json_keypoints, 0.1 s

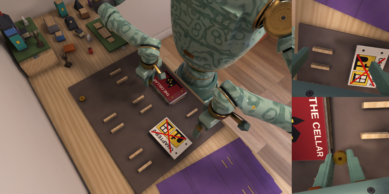R 361 -39 75, 0 -1 -100, 100 10 0, 24. L 363 280 136, 0 -1 -100, 99 -11 0, 110. Base. Camera 717 342 823, -34 -38 -86, -74 67 0
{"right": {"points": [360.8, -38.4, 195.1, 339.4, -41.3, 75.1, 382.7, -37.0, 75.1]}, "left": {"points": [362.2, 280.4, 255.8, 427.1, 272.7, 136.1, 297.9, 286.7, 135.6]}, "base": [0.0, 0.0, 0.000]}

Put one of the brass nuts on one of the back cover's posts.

{"right": {"points": [331.3, 1.0, 195.1, 314.1, -3.8, 75.2, 347.6, 5.7, 75.0]}, "left": {"points": [362.2, 280.5, 255.8, 427.2, 272.7, 136.1, 297.9, 286.7, 135.6]}, "base": [0.0, 0.1, 0.000]}
